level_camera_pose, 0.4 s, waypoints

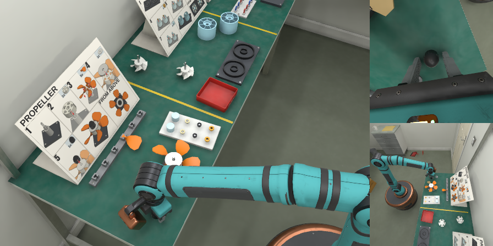R -71 1099 435, 0 100 0, 66 0 -76, 49. Camera 1920, 2 81 58, 100 -2 0
R482775359500600500566500424049

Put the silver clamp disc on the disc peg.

R483764359500600500565500424049
